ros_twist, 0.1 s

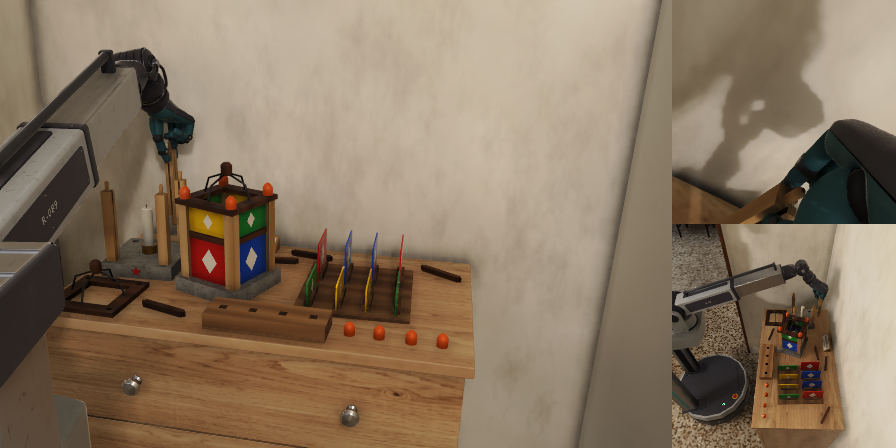R 861 -75 1175, 3 -1 -100, 92 -40 4, 0, tips 15 36 122, 16 66 123, 7 33 70, -8 28 64, -17 31 56. Base. Camera -509 -372 1492, 94 -5 -33, -4 -100 3

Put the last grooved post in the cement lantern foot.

twist: {linear: {x: -0.070, y: 0.214, z: -0.030}, angular: {x: 0.06, y: 0.00, z: 0.52}}
gripper: {position: 0.000}
thumb: {thumb_x: 0.000, thumb_y: 0.000, thumb_z: 0.000}
index: {index_x: 0.000, index_y: 0.000, index_z: 0.000}
middle: {middle_x: 0.000, middle_y: 0.000, middle_z: 0.000}
ring: {ring_x: 0.000, ring_y: 0.000, ring_z: 0.000}
little: {little_x: 0.000, little_y: 0.000, little_z: 0.000}
cmd_vel: {linear: {x: 0.000, y: 0.000}, angular: {z: 0.00}}
